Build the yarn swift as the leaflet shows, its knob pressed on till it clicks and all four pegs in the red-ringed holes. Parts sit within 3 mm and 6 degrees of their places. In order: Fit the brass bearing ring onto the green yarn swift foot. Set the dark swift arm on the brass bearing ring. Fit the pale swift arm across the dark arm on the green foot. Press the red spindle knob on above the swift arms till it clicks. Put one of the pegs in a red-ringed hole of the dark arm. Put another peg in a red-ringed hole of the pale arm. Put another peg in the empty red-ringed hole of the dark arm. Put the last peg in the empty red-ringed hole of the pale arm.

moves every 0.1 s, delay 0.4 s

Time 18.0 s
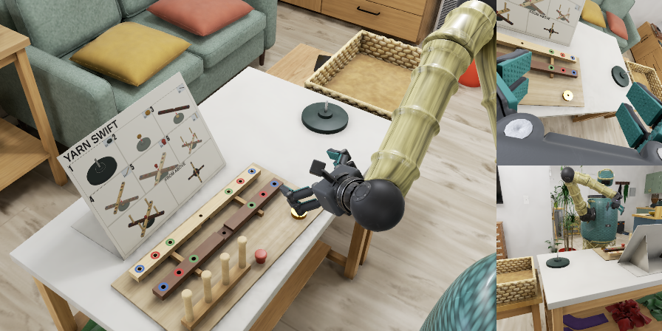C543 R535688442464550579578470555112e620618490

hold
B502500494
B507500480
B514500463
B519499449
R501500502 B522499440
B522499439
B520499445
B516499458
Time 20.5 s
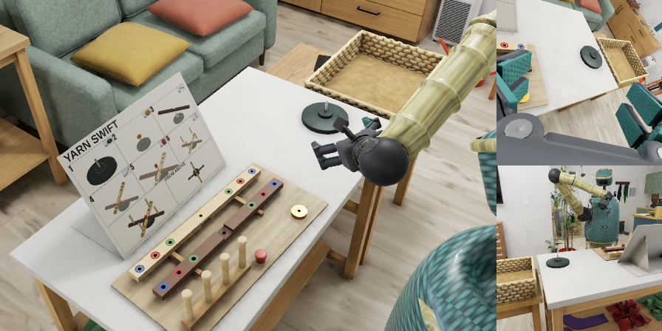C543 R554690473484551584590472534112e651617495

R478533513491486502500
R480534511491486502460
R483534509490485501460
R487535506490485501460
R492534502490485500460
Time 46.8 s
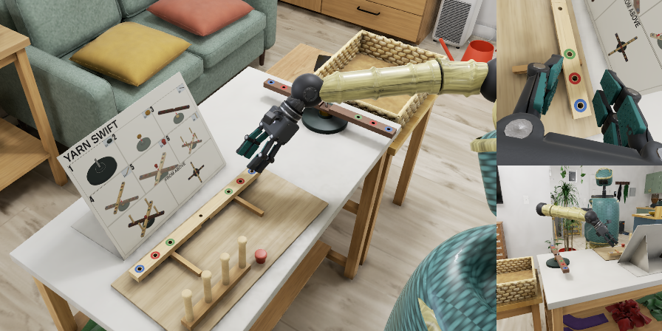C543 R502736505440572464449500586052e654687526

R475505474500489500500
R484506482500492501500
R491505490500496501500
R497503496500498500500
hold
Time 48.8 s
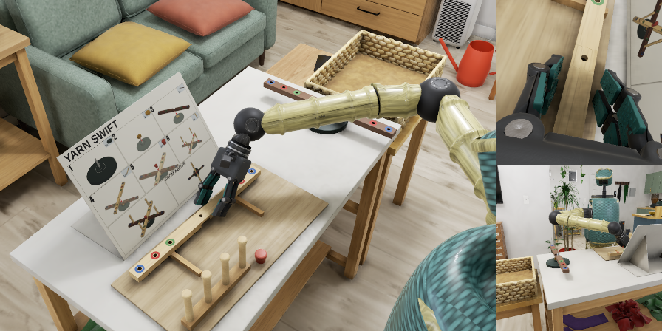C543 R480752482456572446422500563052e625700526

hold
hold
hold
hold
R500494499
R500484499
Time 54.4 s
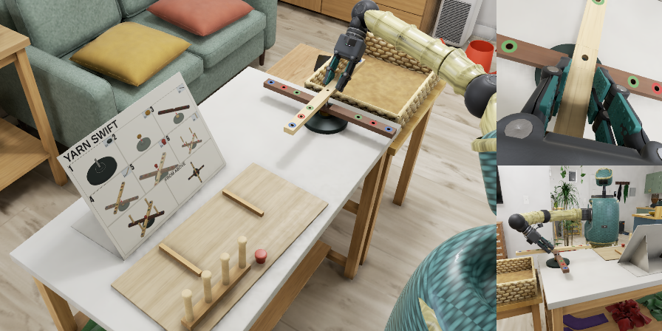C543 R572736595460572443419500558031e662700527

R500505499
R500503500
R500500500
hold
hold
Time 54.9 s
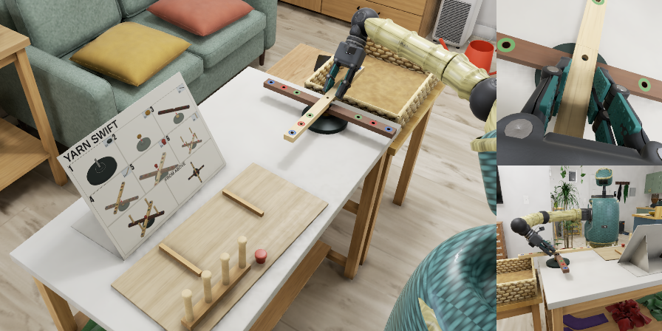C543 R572741594459571443419500558031e662702527

R500499499
R500501499
R500504499
R500505499
R500505499
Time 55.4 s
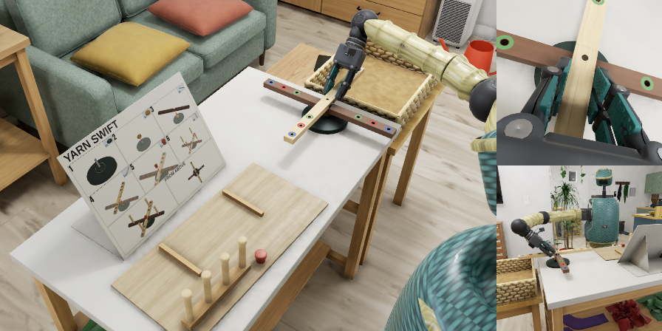C543 R572742595459571443419500558031e662702527

R500504499
R500505499
R500505499
R500499499
hold
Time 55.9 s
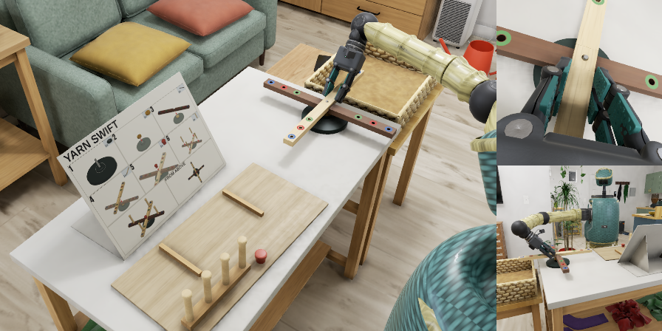C543 R572744594459571443419500558031e663703527

hold
hold
hold
hold
R500499499500499500500
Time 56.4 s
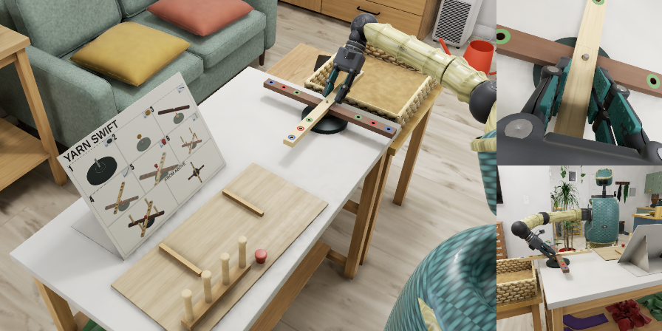C543 R572745595459572443419500558031e663703527

R500502500500499499500
R500504500
R500503499
R500501499
hold
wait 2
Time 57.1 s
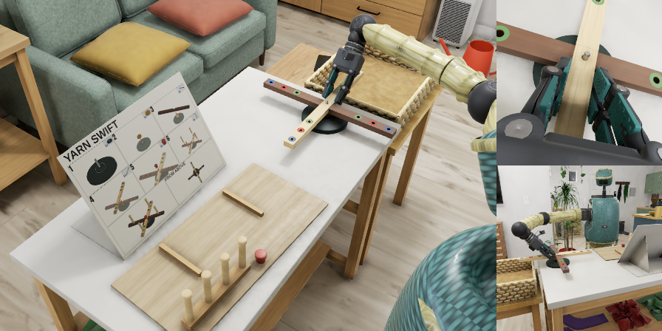C543 R572746595460572443418501558031e662703527

R500499499500499500520
hold
hold
hold
R499494499
R499483499
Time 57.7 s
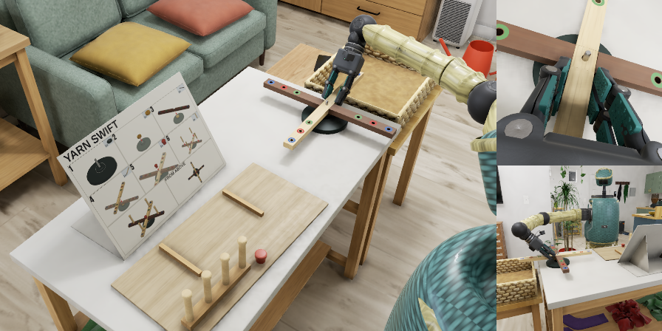C543 R572746595461572443418500557042e662704527

R495473493500501500500
R489469481500502500500
R482474469500502499500
R476483459501503500500
R471491453501504500500
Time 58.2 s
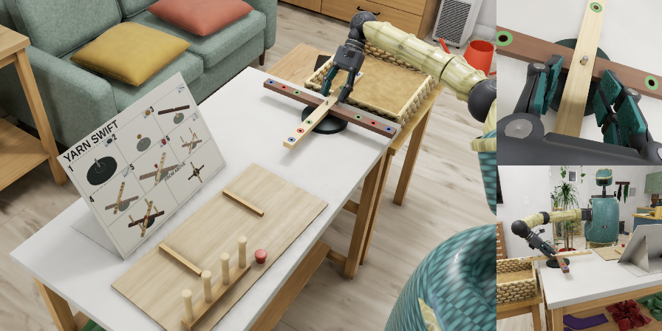C543 R571740594460572443418501558052e662701527

R471496451500504500500
R471498451500504500500
R471500452500504500500
R472500451500504500500
R473500450500504500500
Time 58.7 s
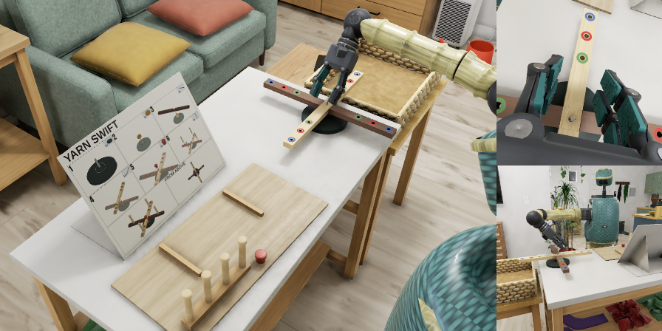C543 R558732572458573447422500562052e674697525

R473501450500504500500
R475501450500503500500
R476501449500503500500
R477501448500504500500
R478501447500504500500
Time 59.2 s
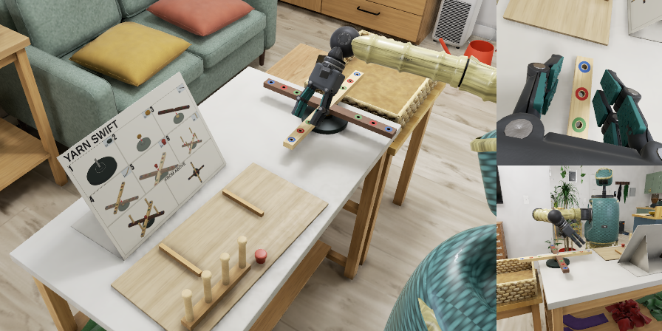C543 R544733547455574451427501568052e679696523

R479501448500504500500
R480501447500504500490
R481501446500504500500e491498502
R482501446500503500500e489496502
R483501446500503500500
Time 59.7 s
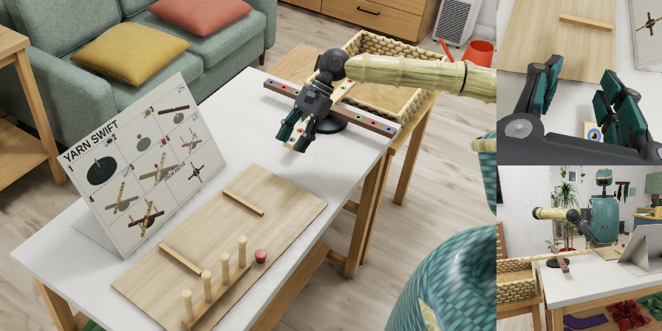C543 R533733522452575454431501572052e679694523

R484501446500503500500
R486500446500504500500
R486502445500504500500
R486501445500503500500
R486502446500503500500
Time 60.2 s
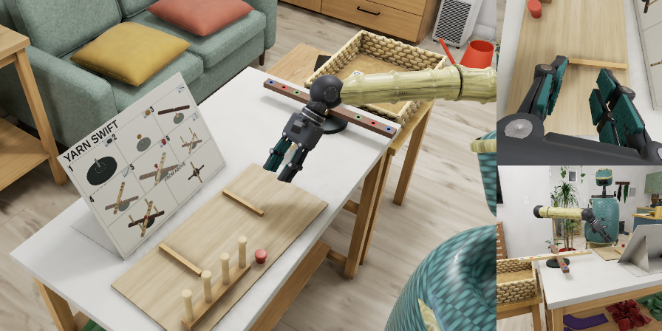C543 R522734491449575458436500577042e672689524

R487502446500503500500
R488503448500503499500
R488503453500503499500
R490504463500503500500e472486498
R494505475
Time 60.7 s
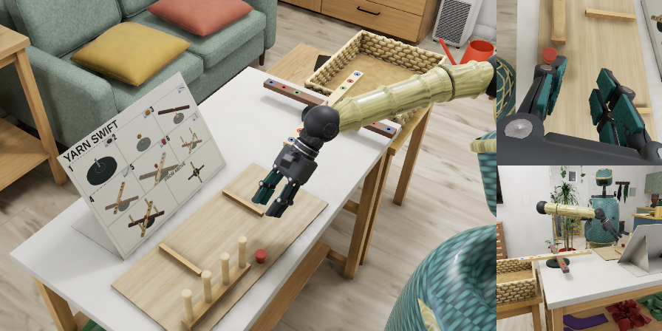C543 R515735462447576462442500581042e658679525

R498504486
R499502494
hold
hold
hold
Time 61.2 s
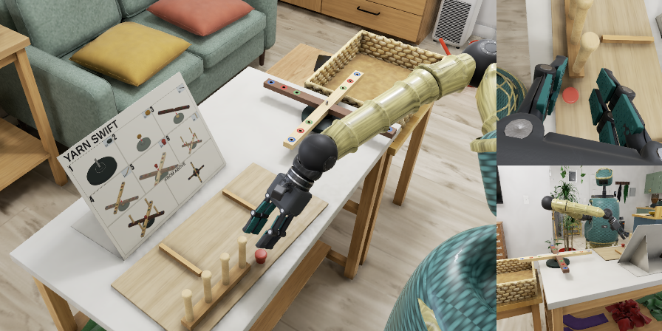C543 R511737444446576464445501583042e645672524

hold
hold
R500500500
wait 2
R500509501
R500519501
R499524501
R500524501
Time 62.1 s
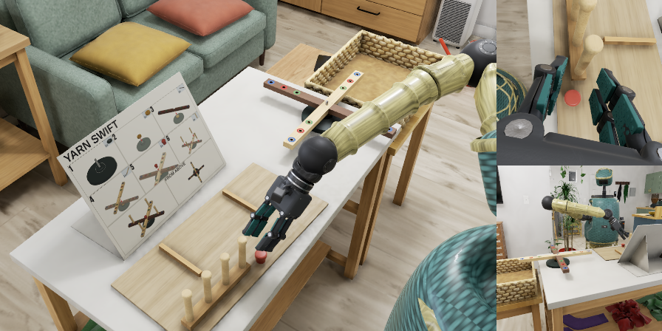C543 R511737444446576464445501583042e645672524

R500520500
R500514499
R500508500
hold
hold
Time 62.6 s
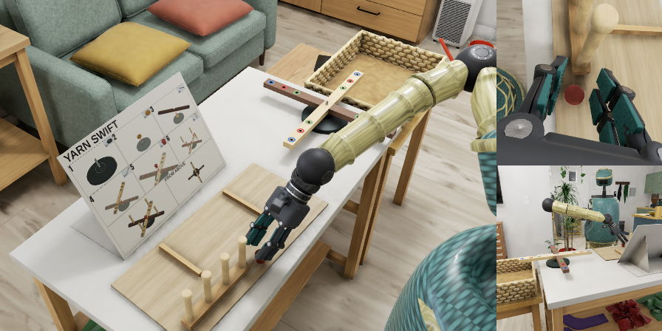C543 R511749445446576463445501583042e643677525

R500499499
R500499499500500500476
hold
hold
hold
R500498500
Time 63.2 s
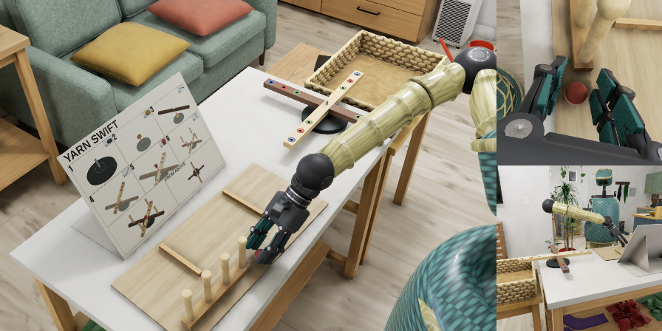C543 R511751445446576464445501583041e643678525

R500489500
R501479503500501500500
R509474517500505500500
R517474534500508500500
R523480544500510500500
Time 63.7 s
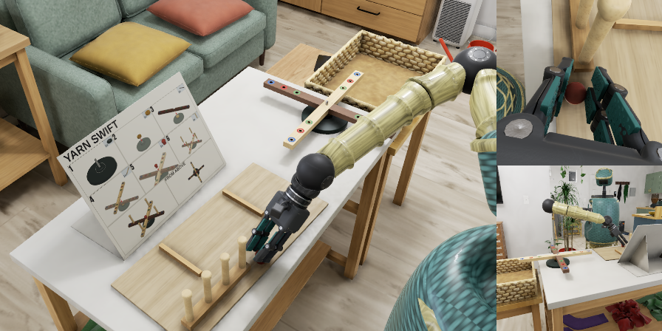C543 R511750445446576464445501583028e643677525

R525487548500511499500e552502496
R526492549500512499500
R526494550500512500500
R526496550501513500500
R525497551501513499500
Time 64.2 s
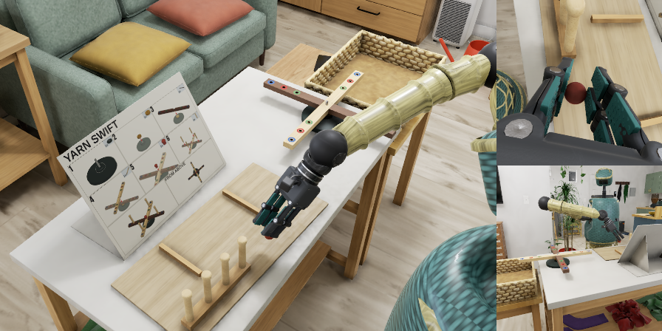C543 R519738460442576471456501590028e664673523

R524496551501512499500
R524496552500512499500
R523497552500512499500e532509490
R521497552500512500500e528508490
R519497552501512500500e524507491
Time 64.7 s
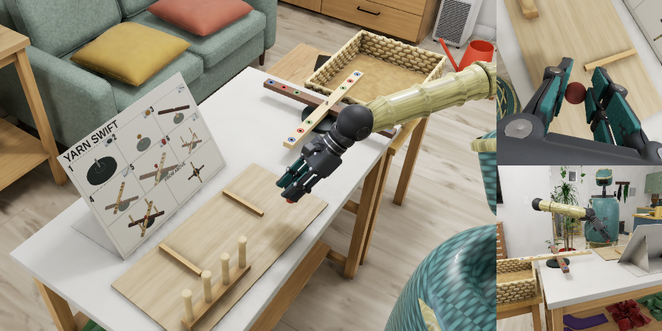C543 R533735487437576485477501597028e689676518

R518496553501512500500
R518496554501512499500
R517496554500512499500
R516496554500512500500
R515497555501512500500
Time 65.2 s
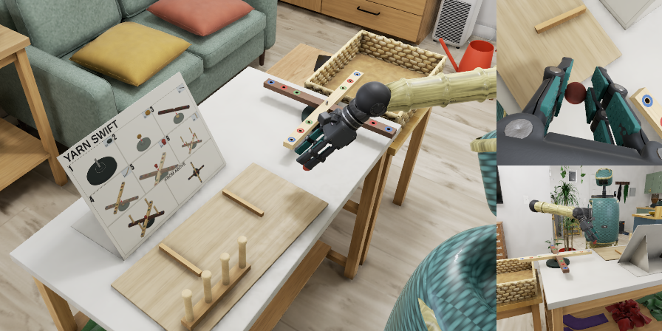C543 R545733515435576498499501600028e703680513

R514497555501512499500
R513497555501512499500
R513497555501512500500
R513497555501512500500e498503502
R513498553501511500500
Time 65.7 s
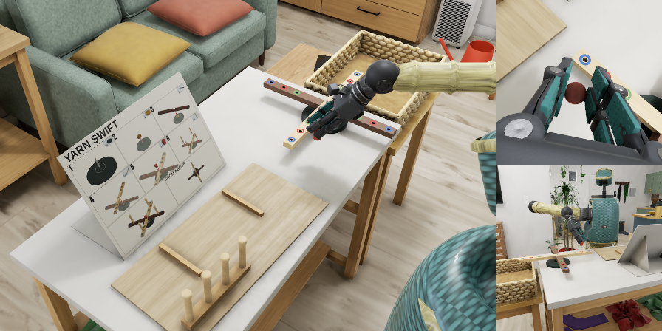C543 R554731545437576512520501598028e708681510

R511500549500510499500
R508500539501508500500
R506500529501507500500
R504501518501505500500
R502501511
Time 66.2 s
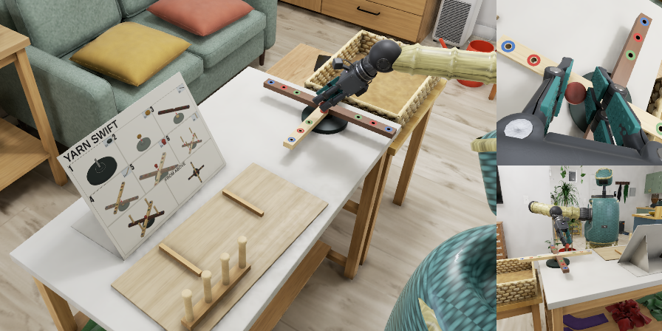C543 R561730571440576524538501592028e707682511

R500502506
R500502502500501500500
R500501500
hold
hold
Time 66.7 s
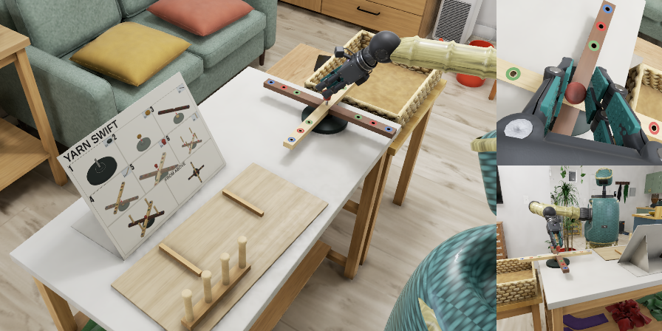C543 R564730586443576530547501588028e704681513

hold
R500501499
R501502499
R501504500
R501505500
R500505499
R500505499501500500500
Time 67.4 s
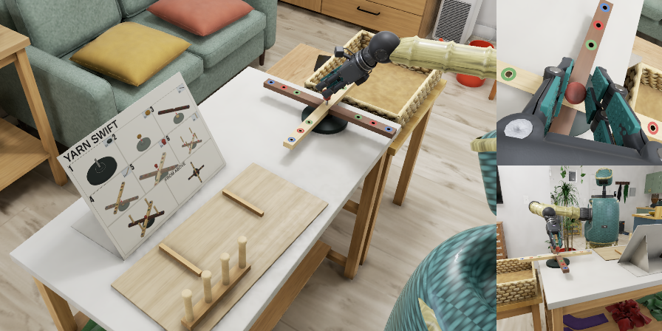C543 R564731587443576531548501588028e704682513

R499505499
R500505500
R499504500
R500504499
R500505499
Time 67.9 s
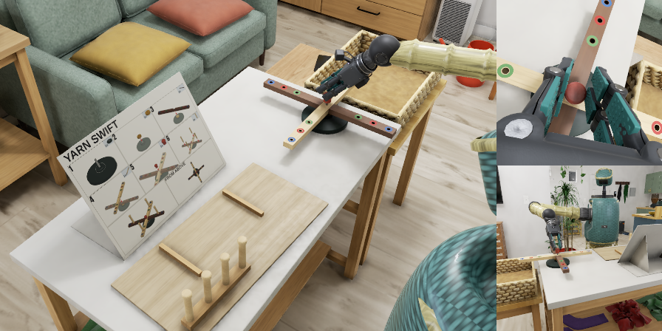C543 R565734587443576531548500588028e704683513

R500505500
R500508500
R500510500
R500512500
R500514500
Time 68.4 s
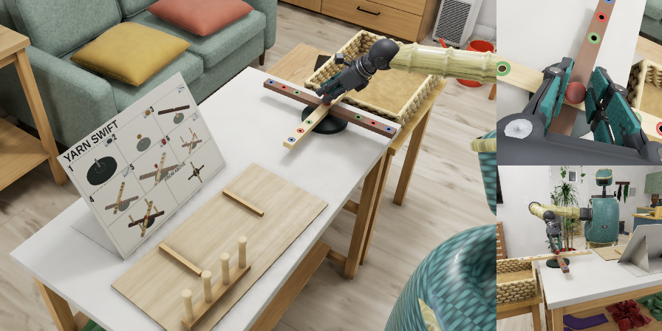C543 R565736587443576532548500588028e704683513

R500516500
R500501501
hold
R500501500
hold
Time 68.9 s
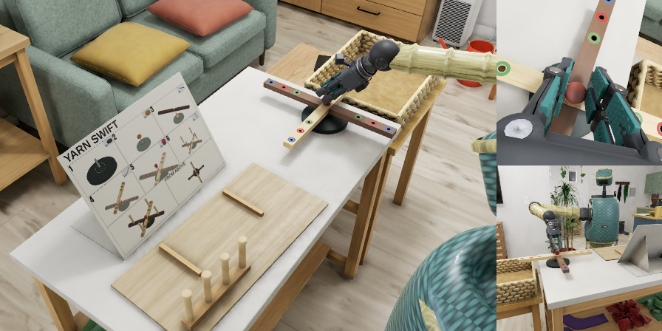C543 R565736587442575532548500588028e704683513

hold
hold
R500500500
R500498500
hold
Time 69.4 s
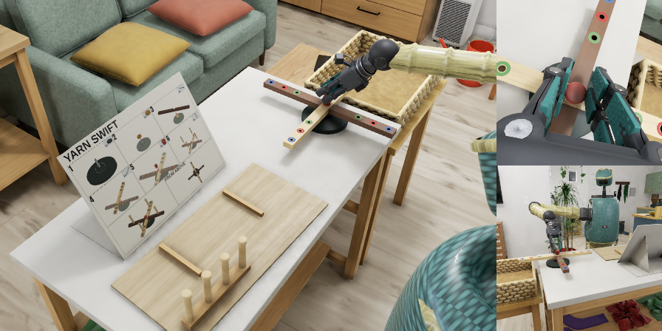C543 R565736587443576531548500588028e704683513

hold
R500498500500500499518
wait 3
R499494499
R499484499
R497475491
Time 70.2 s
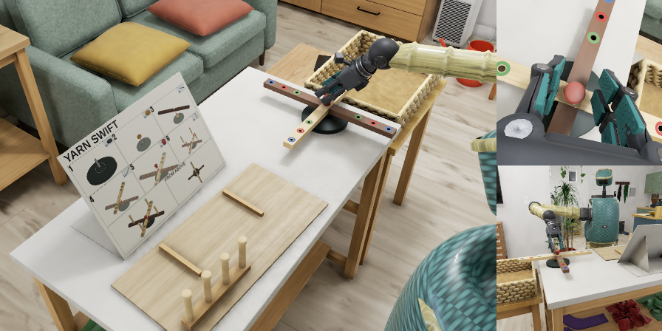C543 R565736587444576531548500588046e704683513

R493472476
R489475462500499500500
R486483452500498500500
R485490448500497500500
R485494447
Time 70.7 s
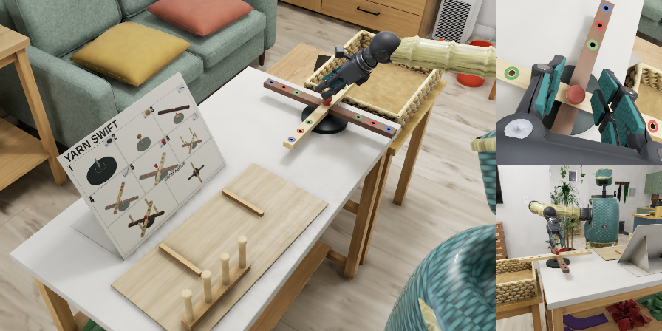C543 R564727582444576531548500588046e705679512

R485496447500497500500
R485497446e499497500
R485498446499497500500
R484499447499497500500
R483499448
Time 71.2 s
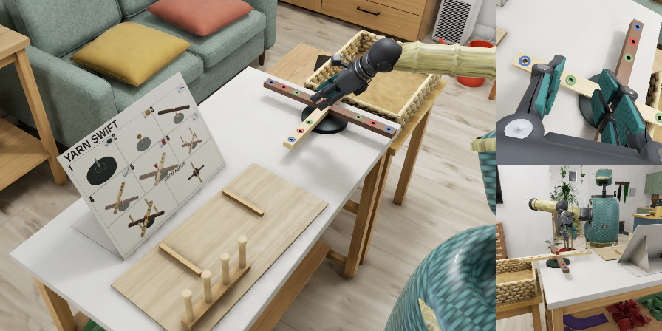C543 R556722555442576530545499589046e707675510

R483499447499498500500
R482498447499497500500
R482498448500497500500
R480499448500497500500e476489507
R479499449500497500500e473489508
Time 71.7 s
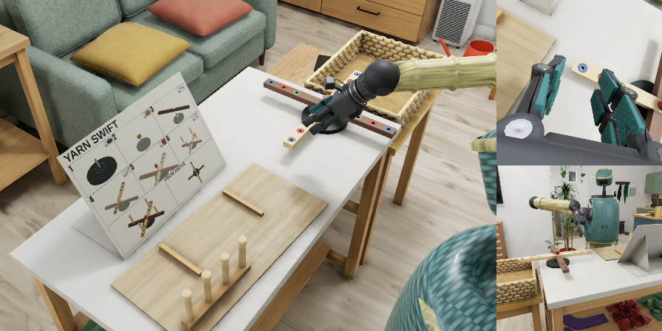C543 R548721527441576527541500591046e702671511

R479498450500497500490e469486507
R478498450499497501500e465484506
R477498449e461483506
R476498450500497500500e456482505
R475499451500497500500e452482503
